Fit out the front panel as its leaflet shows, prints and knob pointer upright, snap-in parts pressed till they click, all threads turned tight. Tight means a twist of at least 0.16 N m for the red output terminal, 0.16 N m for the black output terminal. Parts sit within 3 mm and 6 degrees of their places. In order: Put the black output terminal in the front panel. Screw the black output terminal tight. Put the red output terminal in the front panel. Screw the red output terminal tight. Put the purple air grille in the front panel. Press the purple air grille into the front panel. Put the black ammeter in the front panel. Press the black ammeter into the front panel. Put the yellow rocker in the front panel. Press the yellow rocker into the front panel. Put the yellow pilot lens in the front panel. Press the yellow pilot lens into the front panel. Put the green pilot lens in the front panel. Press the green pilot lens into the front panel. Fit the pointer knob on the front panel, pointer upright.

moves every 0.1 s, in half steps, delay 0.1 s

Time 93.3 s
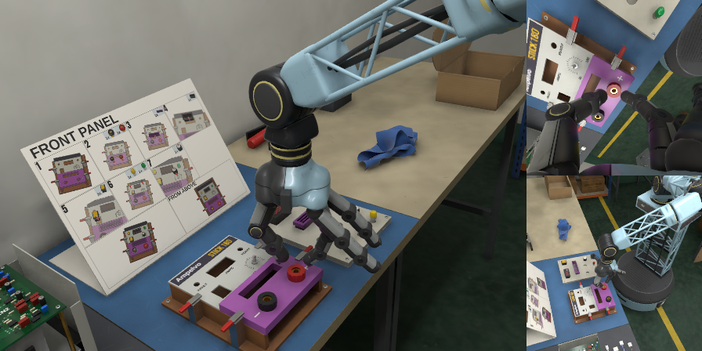C529 R505627416499600501598501482024t500475675i530625656m500522678r470623658e585504349

R519496594501464498500t500486501m500512500r500502498e473482557
R520498598500458500500t500486501m500512500e472478567
R517498600500452500500t500486501m500512500e473478572
R517498600500448500500t500487500m500512500e472478575
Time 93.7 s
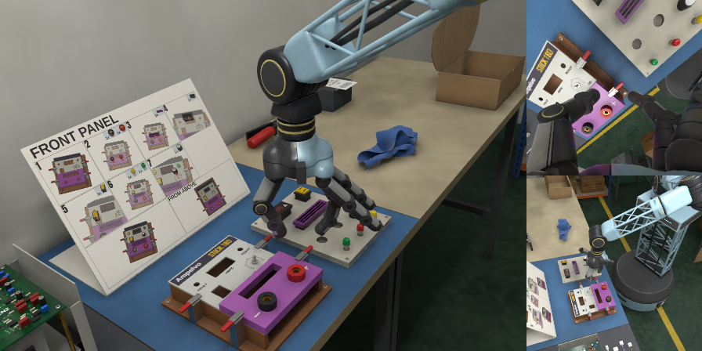C529 R509626436500600501599500512055t500459676i530625657m500538678r470623659e578499364

R519498600500448500500t500487500m500512500r500503497e473480578
R519500600500448500500t500487500m500512500e475482578
R519502600500450500500t500487500m500512500e477486581
R516512595500450500500t500487500m500512500e477492581
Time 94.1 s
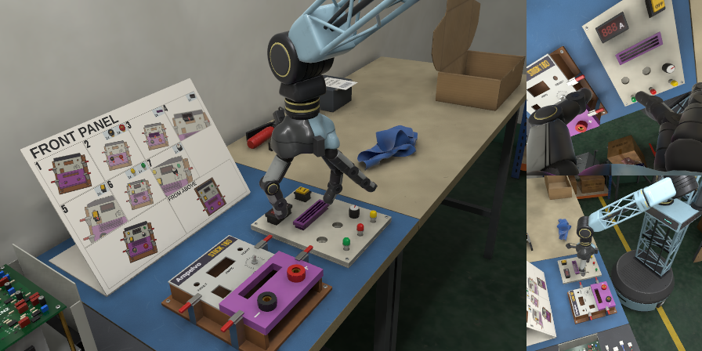C529 R513626456500600501588500547084t500445676i530625657m500552678r470622659e573495380

R516524589500450500500t500487500m500512500e475500578
R514540566500456500500m500510500
R508548541502466501500t500495499
R504544518502480501500
